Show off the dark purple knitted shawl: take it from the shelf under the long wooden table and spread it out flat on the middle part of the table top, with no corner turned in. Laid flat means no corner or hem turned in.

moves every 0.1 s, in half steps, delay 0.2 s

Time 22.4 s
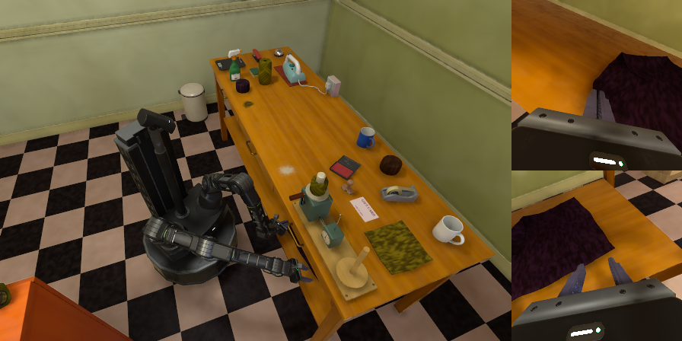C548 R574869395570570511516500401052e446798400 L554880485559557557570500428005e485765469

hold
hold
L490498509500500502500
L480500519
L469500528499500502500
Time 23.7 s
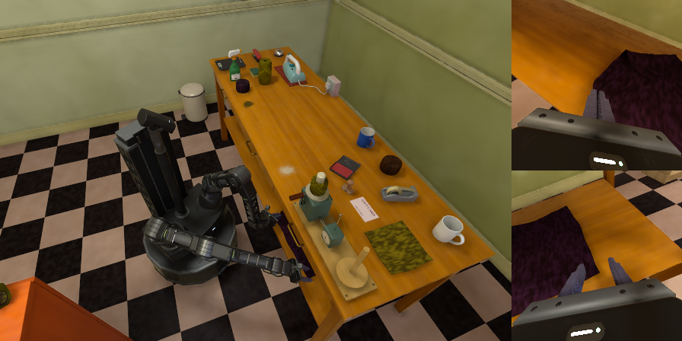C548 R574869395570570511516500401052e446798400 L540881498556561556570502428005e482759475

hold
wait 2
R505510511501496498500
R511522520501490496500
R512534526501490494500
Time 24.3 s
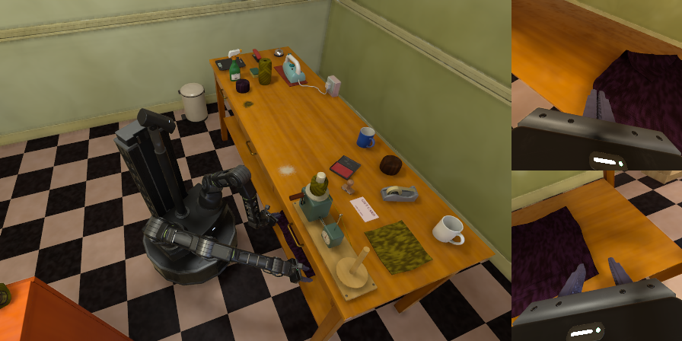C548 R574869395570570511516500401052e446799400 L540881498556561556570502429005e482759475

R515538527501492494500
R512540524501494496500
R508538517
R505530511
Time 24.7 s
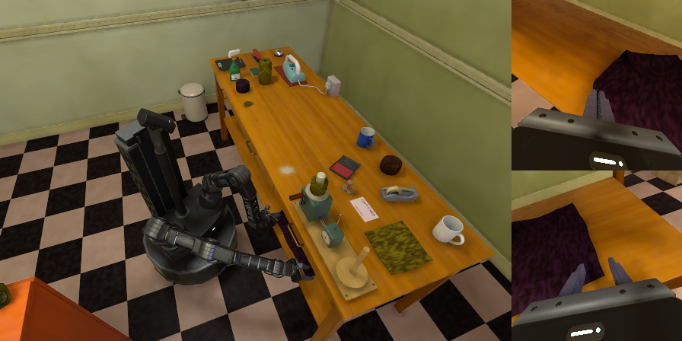C548 R577877401572568517523500403052e448810402 L540881498556561556570502429005e482759475

R502522508
R501510504
hold
hold
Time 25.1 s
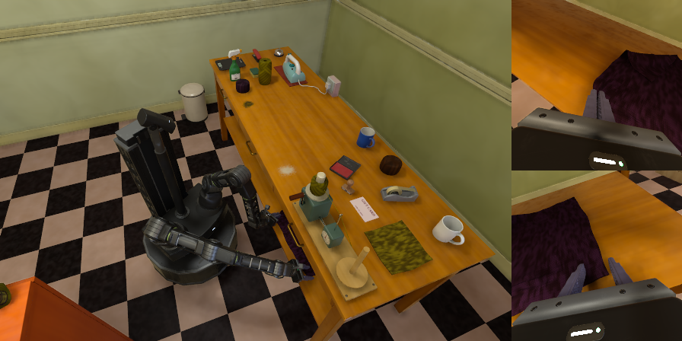C548 R579883403572567517523500403052e449814404 L540881498556561556570502429005e482759475

hold
R497506503500500500460
R495506505498500500460
R494506510498500500460
R491506516
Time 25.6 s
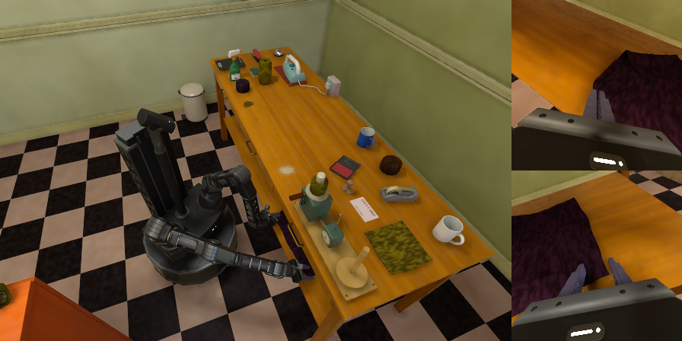C548 R579883403573566518523501403052e449814404 L540881498556561556570502429005e482759475

R490506517
R490506517499498502490
R491506514499498502490
R492506510499500502490
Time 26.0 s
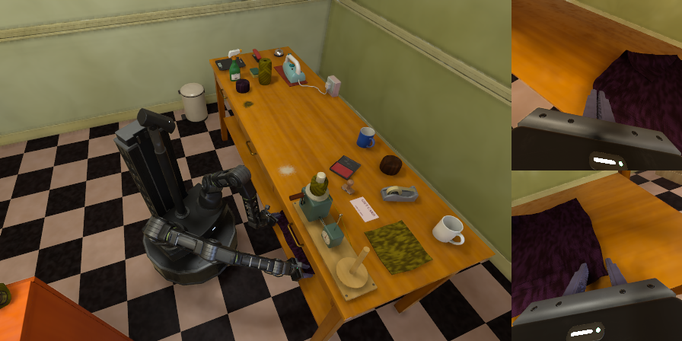C548 R578883406573566518523500403027e448810403 L540881498556561556570502429005e482759475

R493506504499500502491
R495506503500500502490
R496506499500500500494
hold
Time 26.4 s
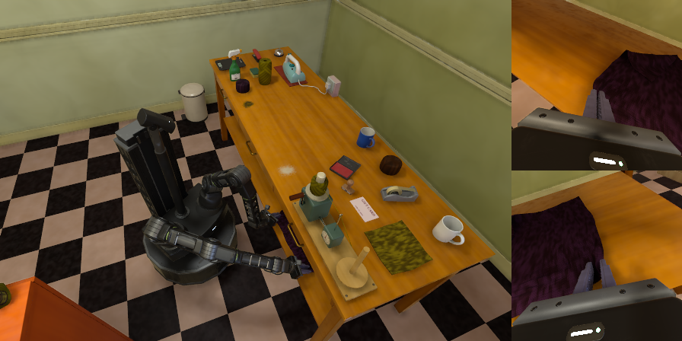C548 R577883408573566518523500403009e448809403 L540881498556561556570502429005e482759475

hold
R496506501499500502494
R496506501499500502495
hold
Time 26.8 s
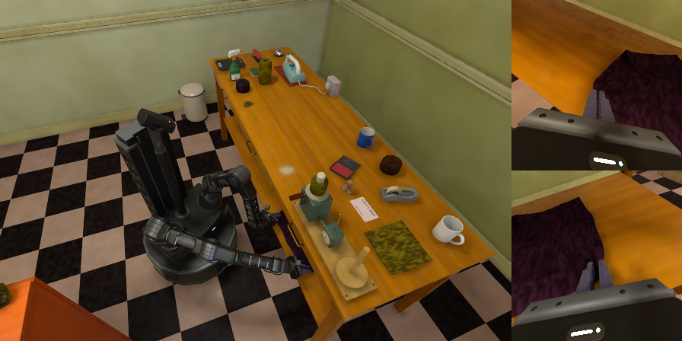C548 R577883408573566518523500403007e448808402 L540881498556561556570502429005e482759475

R496506499
hold
R496506499500500502490
hold
hold
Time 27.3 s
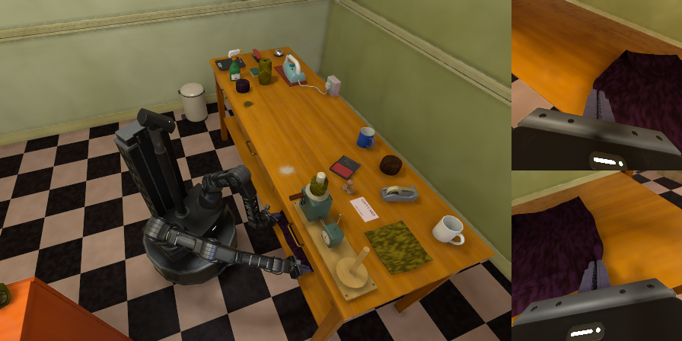C548 R577883408573566518523500403005e448808402 L540881498556561556570502429005e482759475

R490494502 L499488488500502500500
R482480500 L498474472499502502500
R477464481499502502500 L492462457496506507500
R475452454 L488456447492510510500
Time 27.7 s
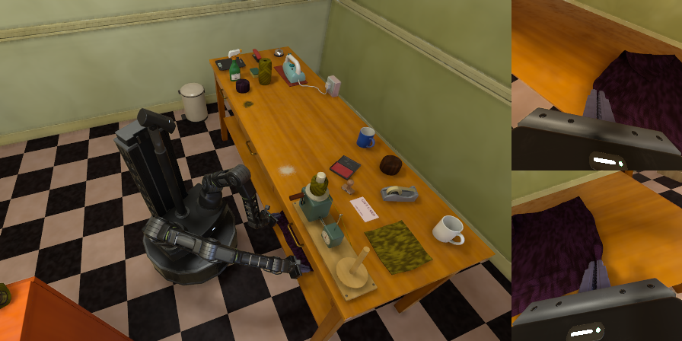C548 R575880408572567517523500403005e447804401 L539877494556562555569502428005e481757477

R468448434499504502500 L481456437489514513500
R463450422499506502500 L477458427488518517500
R460452417499508502500 L474458422488522519500
R456452418499508502500 L474458422488524517500
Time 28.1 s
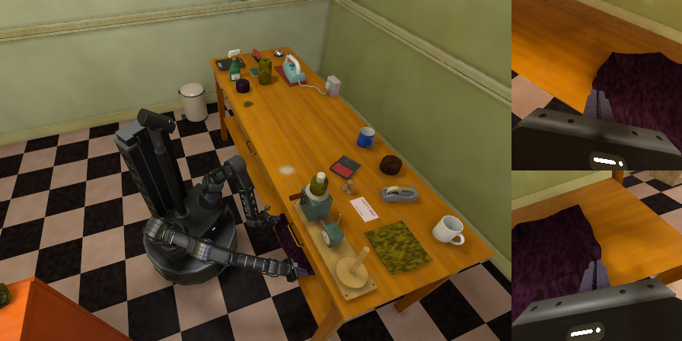C548 R569871395572568514520499402005e441794394 L536869481555571544561503421005e475748487

R453452421499510502500 L470458425490524517500
R451452423499510502500 L467458428490526519500
R448452426499510502500 L466458432490528519500
R444450429500512502500 L464456434491530516500
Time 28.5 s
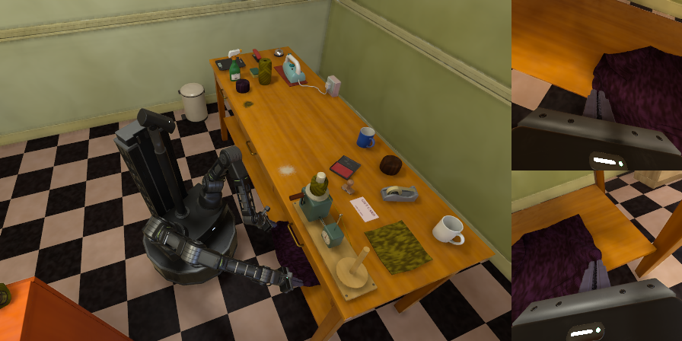C548 R558861377572569508513499401005e432784387 L529860464551581528545503411005e470743498

R444448435500512502500 L463454439491532514500
R445448439499512502500 L461452446493532514500
R442448444499514502500 L460452450493532514500
R439446449499514502500 L459452454495532514500
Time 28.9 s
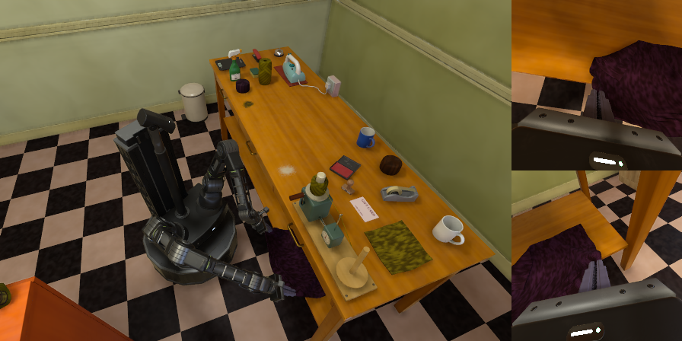C548 R544848361571570501503498400005e421773383 L520849450545589510519501402005e466741507

R438444453498514500500 L456450459494534512500
R437444457500514500500 L455446463494534510500
R436442464500514502500 L453446468494534510500
R435444470500516502500 L455446474496532509500
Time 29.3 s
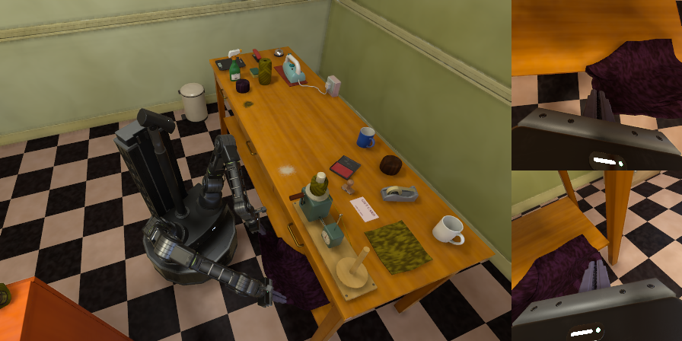C548 R531836351571570493493498400004e409762384 L510837441538592495494497400005e462740516

R441450477498514500500 L461452480496530507500
R453458484498510500500 L466460485495524505500
R465468490500508500500 L473468490497518505500
R476476493500506500500 L480478494499514502500
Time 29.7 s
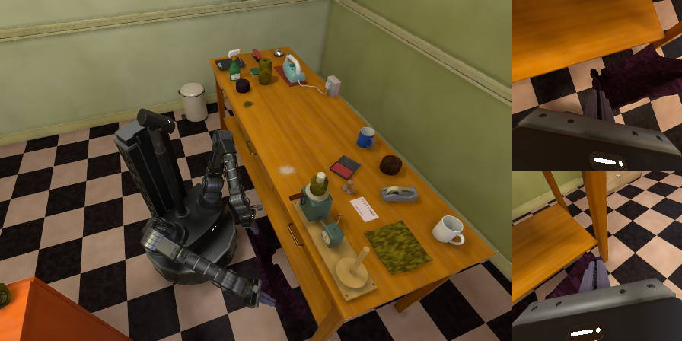C548 R520827347569571487484497401004e399753388 L502829437532594486476494403005e459740524

R486486495 L489488498
R496494499500502500500
L500498500
hold
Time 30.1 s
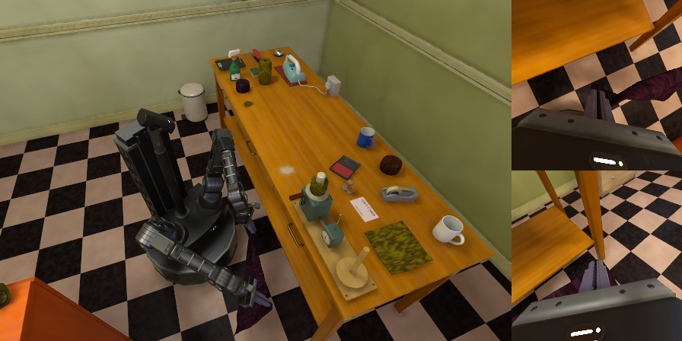C548 R516824346569571485482497402004e396751390 L500826436530594484470493405005e458740526

L500498500500502500500
hold
hold
L499500502
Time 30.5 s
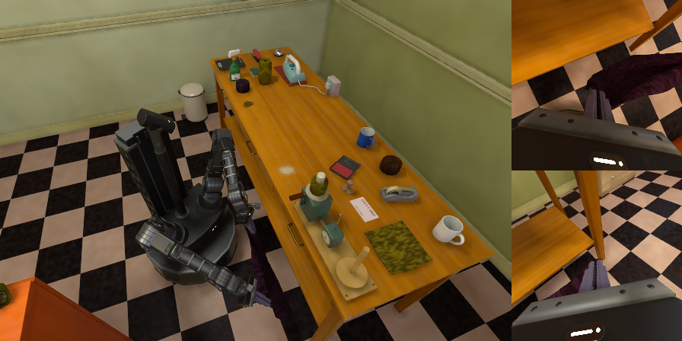C548 R516824346569571485482497402004e396751390 L500826436530594484470493405005e458740526

hold
hold
R498494500e502494501 L500494500e500494500
R498486500e502486501 L500486500e500486500
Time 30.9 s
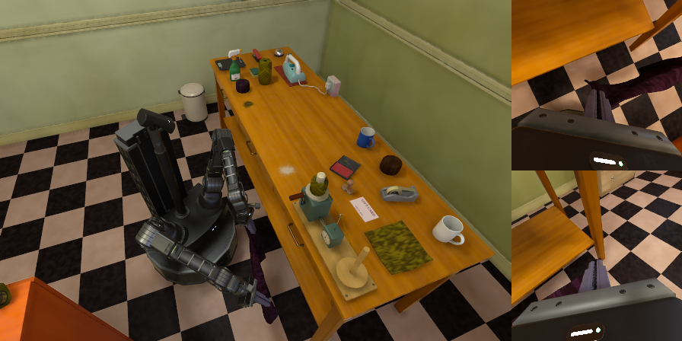C548 R516824346569571485482497402004e396751390 L500826436530594484470493405005e458740526

R500480500e502480501 L498480500e500480500
R500474500e502476500 L498474500e500476500
R500468500e502470500 L500468500e500470500
R498462500e502464500 L500462500e500464500
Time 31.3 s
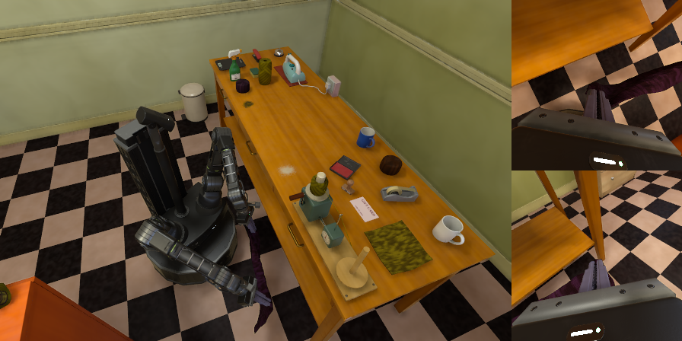C548 R516820346569571485482497402004e396747390 L500822436530594484470493405005e458736526

R499456502e500460500 L499458502e500460500
R500450500e500458502 L499452502e500460502
R500448500e500458502 L498450500e499460502
R498452500e500460502 L498452500e500460500
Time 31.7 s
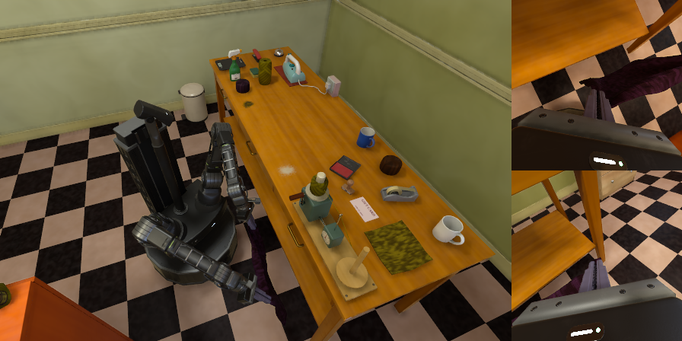C548 R516811346569571485482497402004e396739390 L500812436530594484470493405005e458728526

R498460500e500460500 L500458502e500460500
R500458502e502460500 L500458500e500460500
R500458500e502460500 L500458500e500460500
R498460500e502460500 L498460500e500460500
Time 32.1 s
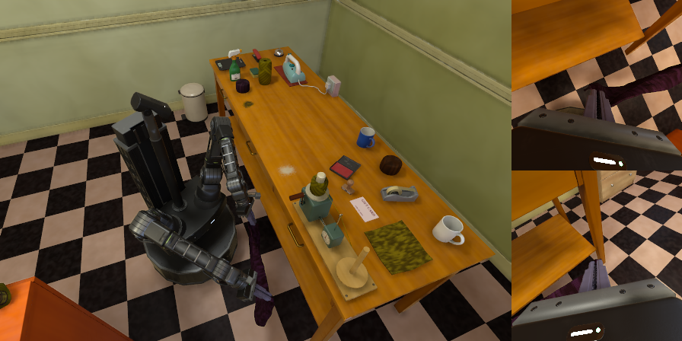C548 R516801346569571485482497402004e396730390 L500803436530594484470493405005e458719526

R498460500e500460500 L498460500e500460500
R498456500e500460500 L498458500e500460500
R498456500e502460500 L500458500e500460500
R500460502e502460500 L500460500e500460500
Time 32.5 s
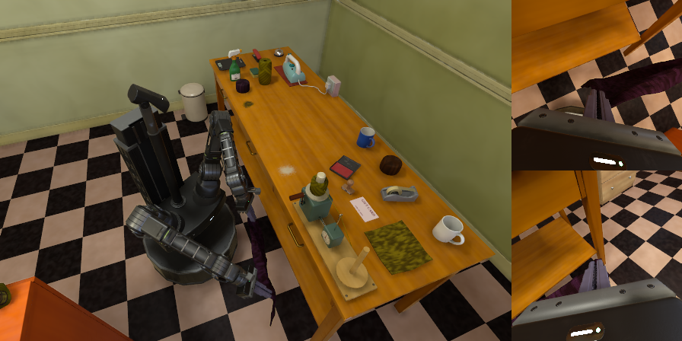C548 R516792346569571485482497402004e396721390 L500794436530594484470493405005e458710526

R500458502e502460501 L499458502e500460500
R498458500e502460501 L499458502e500460500
R498458500e500460500 L498460500e500460500
R498460500e502460500 L498462500e500460500
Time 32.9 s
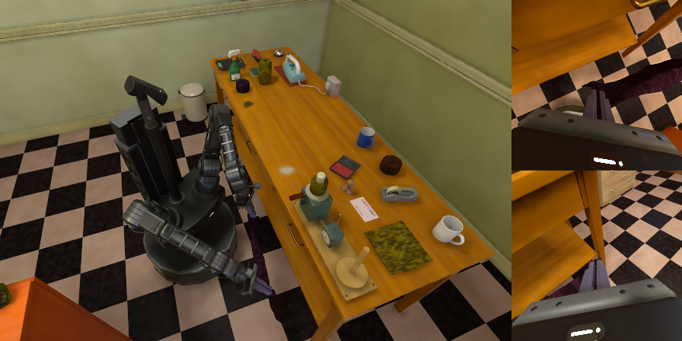C548 R516782346569571485482497402004e396712391 L500784436530594484470493405005e458701526

R498460500e502460500 L498460500e500460500
R500456500e502460500 L500456500e500460500
R500456500e502460500 L500456502e500460500
R498458500e502460500 L499458502e500460500
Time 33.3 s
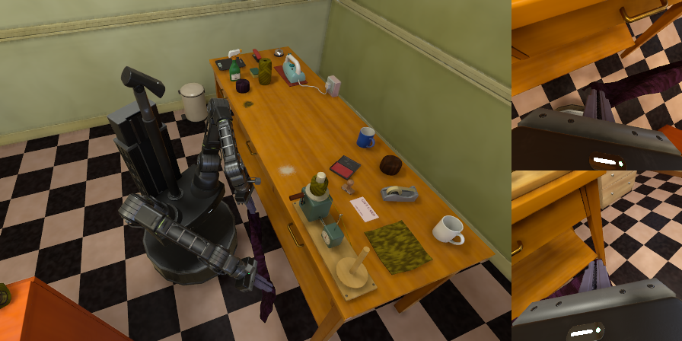C548 R517773346569571485482497402004e396703391 L500775436530594484470493405005e458692526

R498460500e502460500 L498460500e500460500
R498460500e502460500 L498460500e500460500
R498456500e502460500 L498458500e500460500
R499456502e500460500 L499458502e500460500
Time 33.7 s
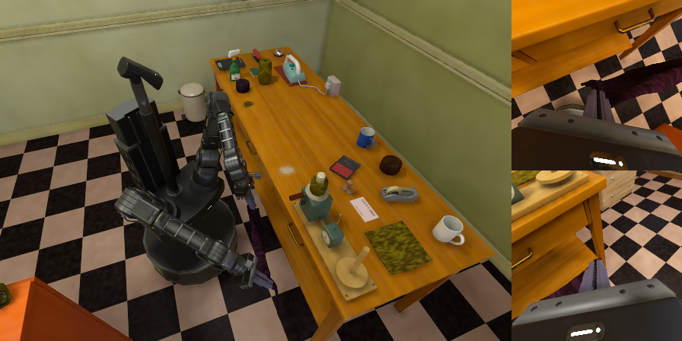C548 R516766346569571485482497402004e396694391 L500767436530594484470493405005e458683526

R500458500e502460500 L500460502e500460500
R500458500e502460500 L500458500e500460500
R499460502e502460500 L498458500e500460500
R498458500e500460500 L498458500e500460500
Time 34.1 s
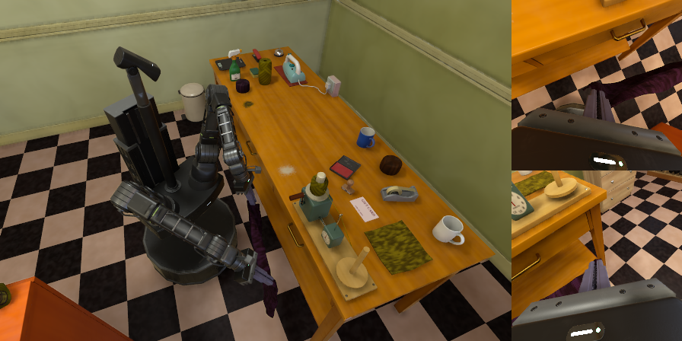C548 R517755346569571485482497402004e396685390 L500757436530594484470493405005e458674526

R498456500e502460500 L498458500e500460500
R498456500e502460500 L499458502e500460500
R499458502e502460500 L499460502e500460500
R500460502e502460500 L498460500e500460500
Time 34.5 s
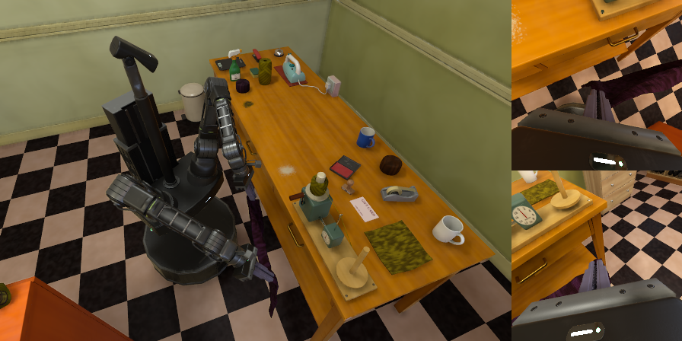C548 R516747346569571485482497402004e396676390 L500748436530594484470493405005e458665526

R500460500e502460500 L498458500e500460500
R498458500e502460500 L500458502e500460500
R498456500e500460502 L500458502e500460500
R498458500e502460501 L498458500e500460500
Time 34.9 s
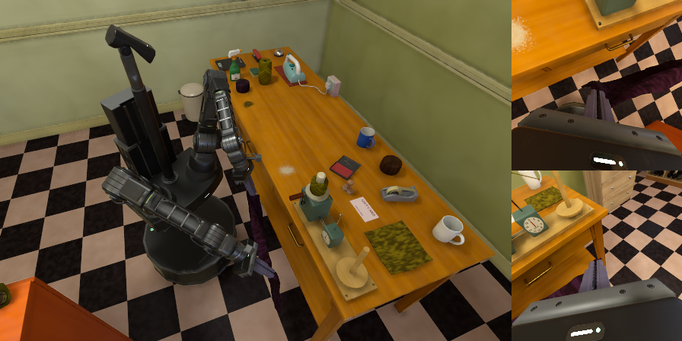C548 R516738346569571485482497402004e396667390 L500740436530594484470493405005e458656526

R498458500e502460500 L498458500e500460500
R498458500e502460500 L498460500e500460500
R498462500e502462500 L498462500e502460500
R499468502e503462497 L499468502e501460498
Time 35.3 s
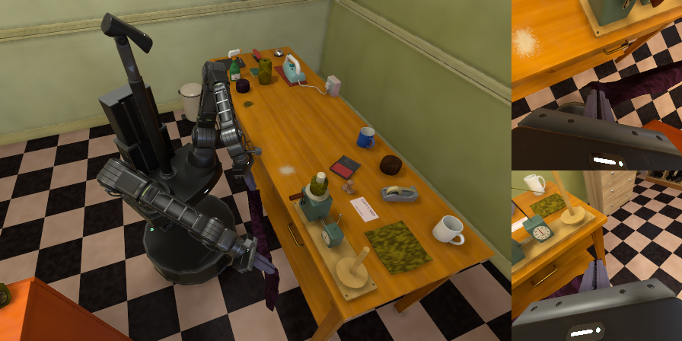C548 R516729346569571485482497402004e396658391 L500731436530594484470493405005e458648526

R498474500e503468497 L499476502e501464498
R500480500e504480499 L499482502e500478498
R500488500e502490500 L498486500e500490500
hold
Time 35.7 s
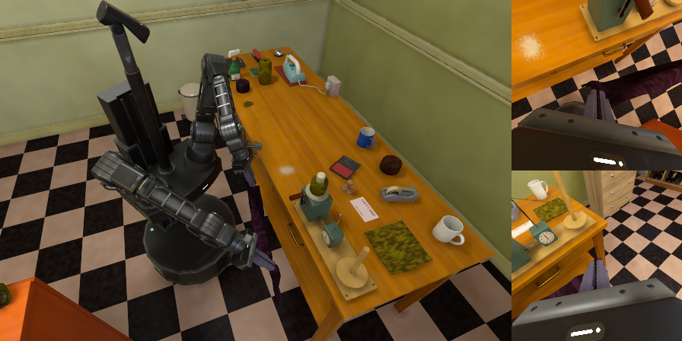C548 R516725346569571485482497402004e396652390 L500727436530594484470493405005e458640526

hold
R499496502
hold
hold
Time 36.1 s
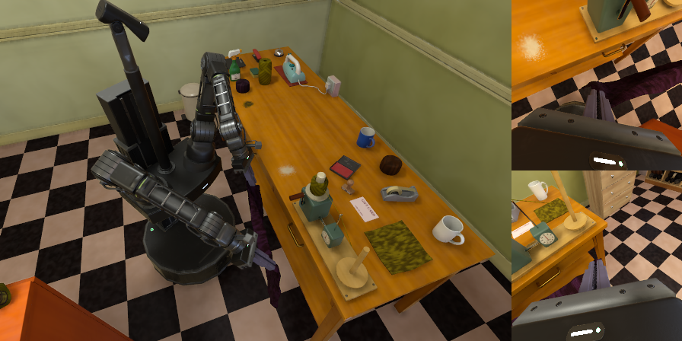C548 R517724346569571485482497402004e396651390 L500726436530594484470493405005e458640526

hold
hold
hold
hold
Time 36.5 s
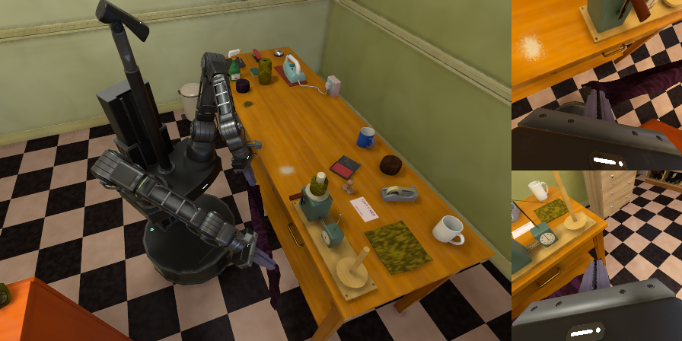C548 R517724346569571485482497402004e396651390 L500726436530594484470493405005e458640526

hold
R498496500
R498490500e502494500 L499492502e500492500
R498480500e502482500 L499480502e500482500
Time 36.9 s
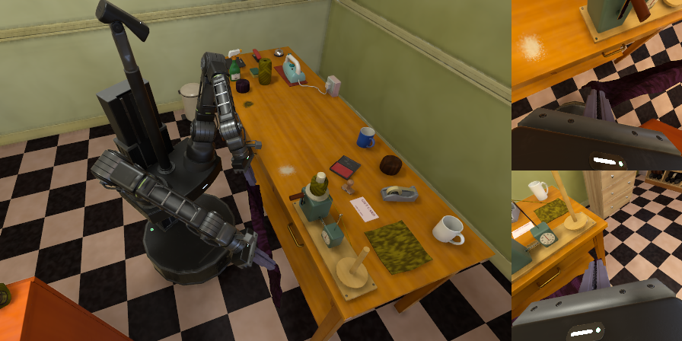C548 R517724346569571485482497402004e396651390 L500726436530594484470493405005e458640526

R498468500e502470500 L498468500e500470500
R498458500e502462500 L498458500e500462500
R498448500e500458502 L499448502e498458500
R499446502e500458502 L499446502e499458502
